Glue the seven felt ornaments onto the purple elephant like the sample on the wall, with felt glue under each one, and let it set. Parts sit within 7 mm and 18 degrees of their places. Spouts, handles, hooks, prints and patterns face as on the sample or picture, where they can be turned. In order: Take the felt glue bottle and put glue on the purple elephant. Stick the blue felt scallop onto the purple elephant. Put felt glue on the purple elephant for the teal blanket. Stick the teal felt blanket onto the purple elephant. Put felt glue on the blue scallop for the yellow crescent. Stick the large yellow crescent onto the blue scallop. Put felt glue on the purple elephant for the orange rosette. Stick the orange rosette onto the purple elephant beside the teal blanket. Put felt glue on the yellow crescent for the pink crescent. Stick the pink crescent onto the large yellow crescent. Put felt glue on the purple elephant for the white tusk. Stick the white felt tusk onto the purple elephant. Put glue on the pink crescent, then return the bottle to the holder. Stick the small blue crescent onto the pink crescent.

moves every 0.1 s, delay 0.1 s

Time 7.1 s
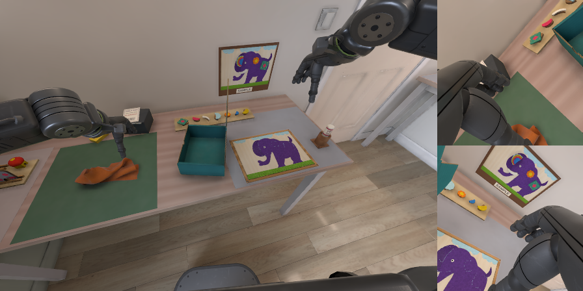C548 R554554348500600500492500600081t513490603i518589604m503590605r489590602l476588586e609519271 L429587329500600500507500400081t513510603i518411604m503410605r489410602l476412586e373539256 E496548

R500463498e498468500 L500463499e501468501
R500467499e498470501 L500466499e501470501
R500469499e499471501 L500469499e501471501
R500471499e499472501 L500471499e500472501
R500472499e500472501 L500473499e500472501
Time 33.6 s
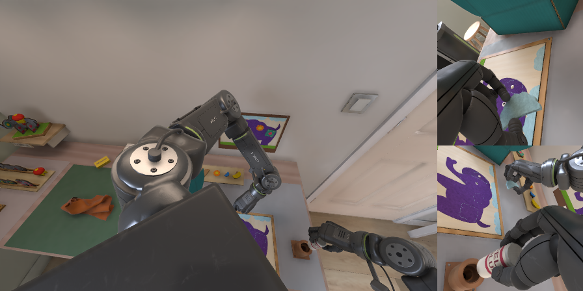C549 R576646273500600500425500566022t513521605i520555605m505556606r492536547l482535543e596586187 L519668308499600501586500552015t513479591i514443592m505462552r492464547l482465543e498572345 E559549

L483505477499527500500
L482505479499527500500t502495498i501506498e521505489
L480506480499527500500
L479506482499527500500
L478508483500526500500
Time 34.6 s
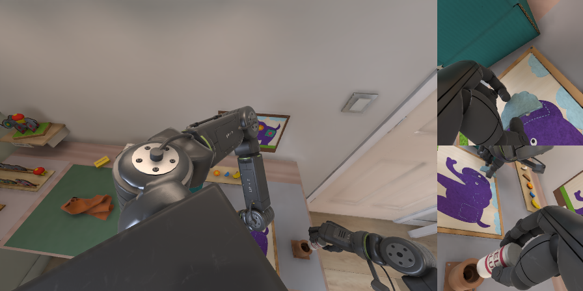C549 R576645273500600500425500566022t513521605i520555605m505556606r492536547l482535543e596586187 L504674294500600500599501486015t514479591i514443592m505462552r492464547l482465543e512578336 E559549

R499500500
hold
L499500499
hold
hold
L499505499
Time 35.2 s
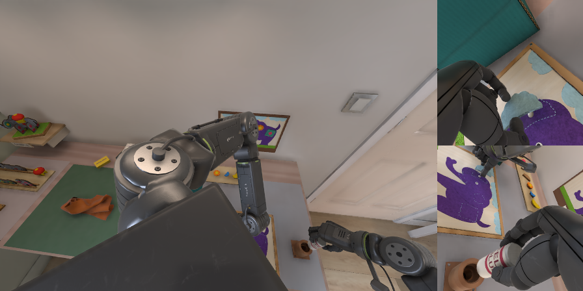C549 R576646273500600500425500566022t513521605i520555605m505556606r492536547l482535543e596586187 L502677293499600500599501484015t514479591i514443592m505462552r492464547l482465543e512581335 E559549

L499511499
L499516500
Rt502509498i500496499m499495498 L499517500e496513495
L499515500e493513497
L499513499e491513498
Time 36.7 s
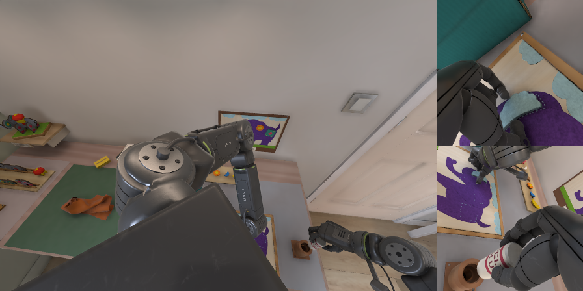C549 R576646273500600500425500566022t513521604i520556606m505556605r492536549l482535544e596586187 L502684293499600500599501484020t514483590i514439592m505462552r492464547l482465543e509587333 E559549

Lr500501505l500501504
Li499500500m500500505r500501503l500501503
Ri500496499 Lm500500505r500500502l501502503
Rt500507499 Lm500500504r500500502l501501503
Lm500500503
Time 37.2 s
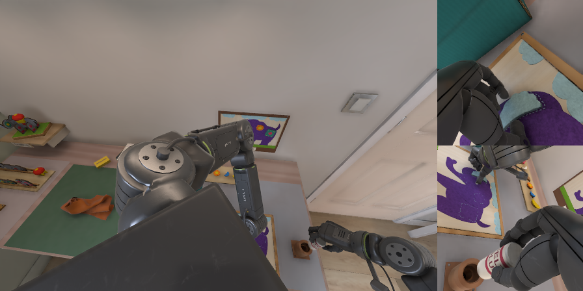C549 R576646273500600500425500566022t513521604i520555606m505556605r492536549l482535544e596586187 L502684293499600500599501484020t514483590i514438592m505463559r492466552l482467547e509587333 E559549

Lr500500502
Ll500500501
Lr500500502l500500501
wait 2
L500494501
L501488505
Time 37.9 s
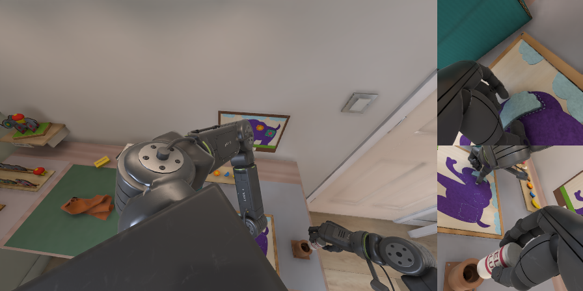C549 R576646273500600500425500566022t513521604i520555605m505556605r492536549l482535544e596586187 L502684293499600500599501484020t514483590i514438592m505463562r492466555l482468550e509587333 E559549

L503480515500499499500
L507474527500499498500t499503501i500498500
L509471543501498497500t498509501i499492500
L511471556t499511504i499490504
L510474565502499497500
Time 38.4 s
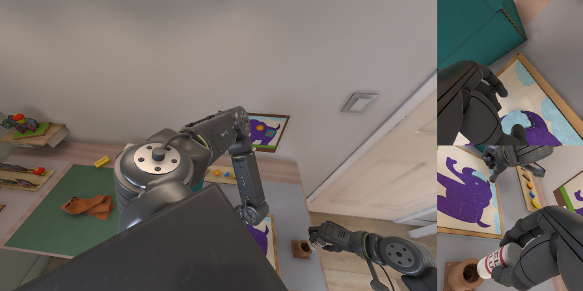C549 R576646273500600500425500566022t513521604i520555605m505556605r492536549l482535544e596586187 L504676302502600500599498485028t513489591i513433592m505463562r492466555l482468550e506579339 E559549

L508477570502500497500
L504479572502501497500
L500481573501502498500e467470516
L494484573501503498500e466474513
L488486572501504498500e460480511
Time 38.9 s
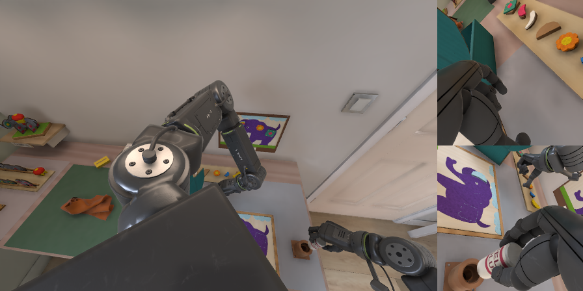C549 R576646273500600500425500566022t513521604i520555605m505556605r492536549l482535544e596586187 L507668327505600501599495485037t513494594i512427595m505463562r492466555l482468550e492565348 E559549

L480488570501506498500e455489508
R498499499 L471489568501507499500e449492506
R494498500 L460491562501508500500e443498502
R486498502 L451493556502509500500e438501498
R473497505 L441496546502511501500e433503493
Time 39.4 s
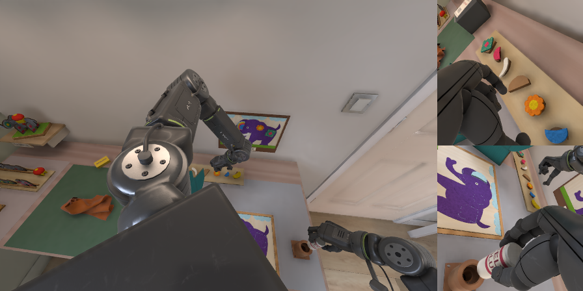C549 R575646273500600500425500566022t513521604i520555605m505556605r492536549l482535544e596586187 L498663356507600500597493476037t513494594i513427596m505463562r492466555l482468550e474560351 E559549

R459497508 L434498537502512501500e434501489
R446500511t499507499i499496499m501496499l500500499e496505518 L428500526501513501500e436499485
R438504513 L425502516501514502500e440495482
R435513513 L424504507501516502500
R437522513t500508498 L424505500501517503500
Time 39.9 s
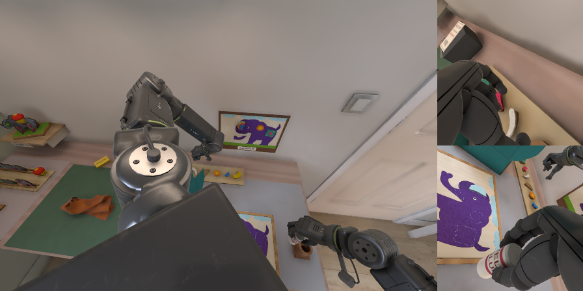C549 R558646277500600500425500566022t512520605i520555605m506556606r492536549l482535544e595587192 L472663369506600500592494461037t513494594i513427596m505463562r492466555l482468550e449560347 E559549

R446532511t501509498r499500499 L425507493501518503500
R458538508 L427509488501519503500e468487484
R473537505i499496498r500500499 L431512483501519503500e479488490
R484532502r500500499 L439514482500518503500
R493524500 L453515484500515503500
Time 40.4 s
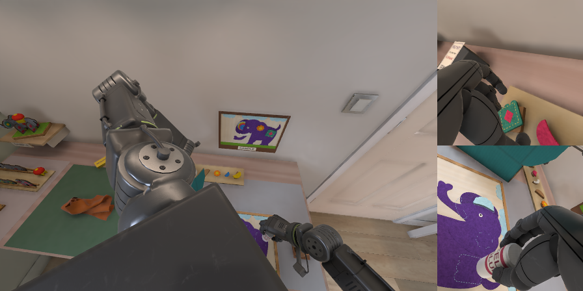C549 R540659281500600500425500566022t512521605i520555605m506556606r491536548l482535543e588597201 L443667366502600500579498439037t513494594i513427596m505463562r492466555l482468550e433556340 E559549

R497518499 L469514488500511502500
R499511499 L484509492
hold
hold
L499500498
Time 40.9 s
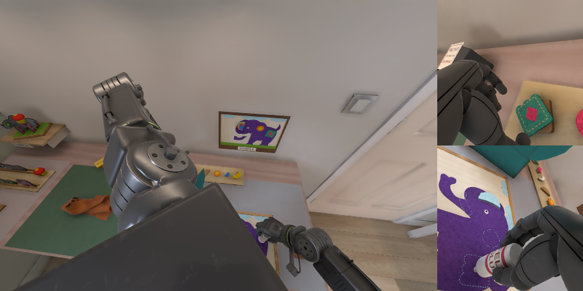C549 R539665282500600500425500566022t512521604i519555604m506556606r491536548l482535543e585600202 L433672363500600500571500430037t513494594i513427596m505463562r492466555l482468550e433556340 E559549

hold
hold
R501494499 L500503501
R502486498t502509498m500495498l500501499 L500507502
R507473497 L500515503
R515461495 L500520503
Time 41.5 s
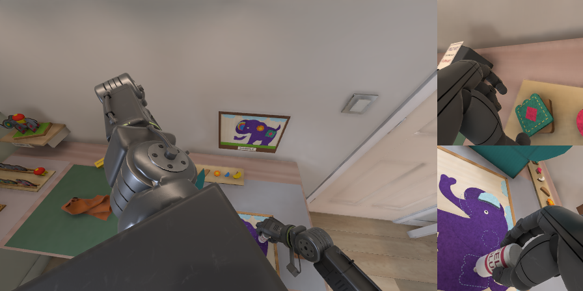C549 R539664282500600500425500566022t512521604i519555604m506556606r491536548l482535543e585600202 L433673363500600500571500430037t513494594i513427596m505463562r492466555l482468550e434557341 E559549

R530455492 L500522502
R545456488 L501520501e516519505
R558465485 L500516500e510516502
R566476483 L500512499t500498498i500502497
R567487483 Lt500495496i500504496
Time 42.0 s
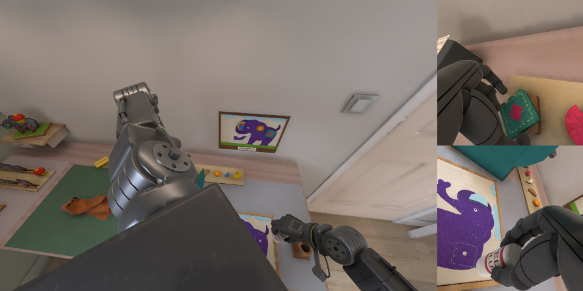C549 R551649279500600500425500566022t513521605i519555604m506556605r491536547l482535542e593591195 L433681364500600500571500430037t513494594i513427596m505463562r492466555l482468550e440564343 E559549

R563494484 Li500504497
R551499487 Lt500495498i501504498
R536501490 Lt500501500i501504499
R521501494 L499500499i501505500
Lt500498500i500501500
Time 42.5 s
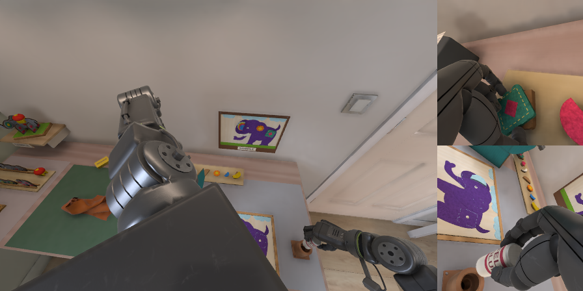C549 R574646273499600500425499566022t513521605i519555604m506556605r491536547l482535542e596586188 L433683365500600500571500430029t513489591i513433591m505463562r492466555l482468550e441566343 E559549

Lt500494499i500502499m500500499r500500499l500499499
Lt500492499i500504499m500500497r500500497l500500498
Lt500494499l501500498
L500498499i501506499m500500497l501500498
L500495499t501495499m500500497r499500498l501500498
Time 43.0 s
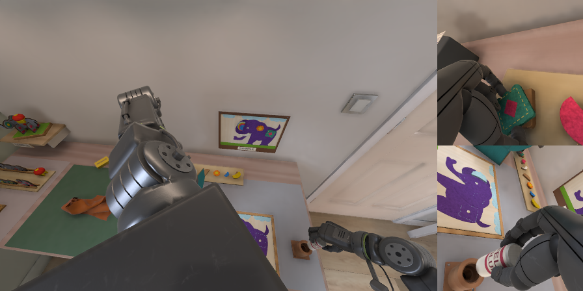C549 R577646273500600500425500566022t513521605i519555604m506556605r491536547l482535542e596586187 L433683364500600500571500430027t513488591i513434591m505463560r492466553l482467548e441566343 E559549

L500491499r499500498l500500498
L500487499m500500497r500500498l500500498
L500483499
L499481499m500500498r500500498l500500498
L499481499i500505499m500500498r500500498l500499498
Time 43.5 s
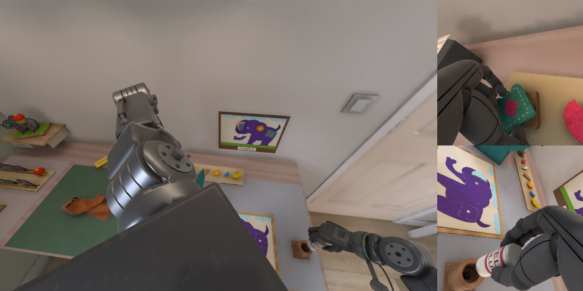C549 R577646273500600500425500566022t513521605i519555604m506556605r491536547l482535542e596586187 L433680364500600500571500430026t514487591i513434591m505463556r492466551l482467545e439563343 E559549

L499486499
hold
Lt499496499m500499499r500499499l500499499
hold
Rt500510498i500497500m499496499
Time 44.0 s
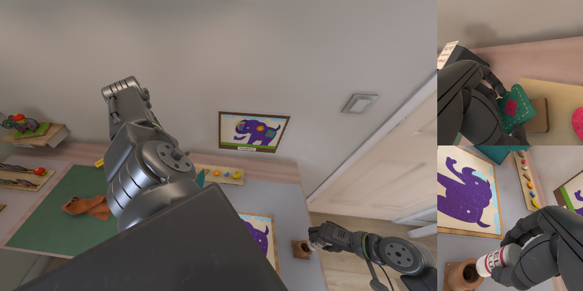C549 R577646273500600500425500566022t513521605i519555604m506556605r491536547l482535542e597586187 L433675365500600500571500430026t514487591i513434591m505463554r492466548l482466543e436559342 E559549

hold
L500498499r499499499
L503494500
L508488502500499500500
L520483505498493498500
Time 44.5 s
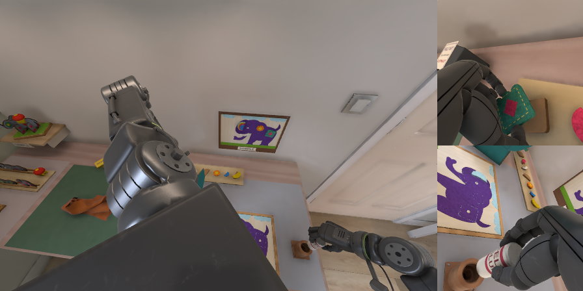C549 R577646273500600500425500566022t513521605i520556605m505556606r491536547l482535542e596586187 L433675365500600500571500430027t513487591i513434591m505462553r491465547l482465543e435558341 E559549

L532480508497487496500
L546480509496481494500
L556481508495478493500
L562484504495476492500
L565487500495476492500
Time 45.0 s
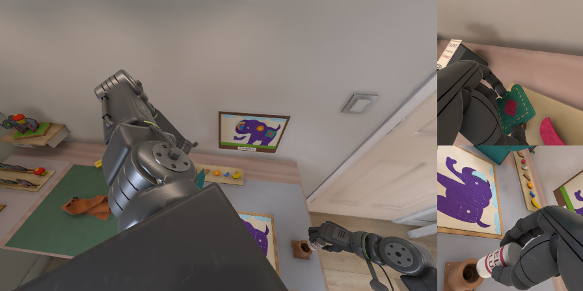C549 R577646273500600500425500566022t513521605i520556605m505556606r491536547l482535542e597586187 L446668368505600497582494443027t513487591i513434591m505462553r491464547l482465543e434555341 E559549

Rt499508498i499495499m500495498 L566490494496475493500
L566492489497475494500
L566493482498474494500
L565495477499474495500
L563497472499474495500
